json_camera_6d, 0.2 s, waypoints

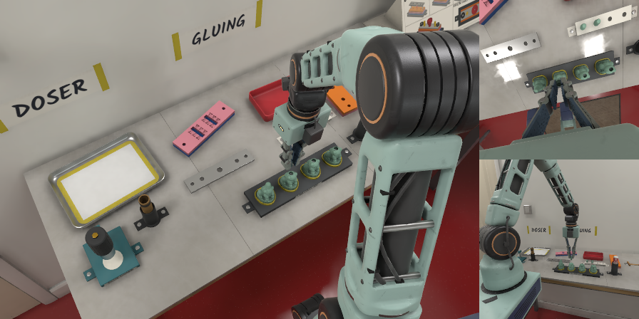R 117 -1 946, -3 53 85, 85 -43 30, 11. Base. Camera 906, 1 -54 -84
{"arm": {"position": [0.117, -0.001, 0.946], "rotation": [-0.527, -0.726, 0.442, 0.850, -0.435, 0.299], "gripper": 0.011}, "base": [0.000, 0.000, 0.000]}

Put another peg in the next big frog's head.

{"arm": {"position": [0.121, 0.006, 0.947], "rotation": [-0.527, -0.726, 0.442, 0.850, -0.435, 0.299], "gripper": 0.007}, "base": [0.000, 0.000, 0.000]}
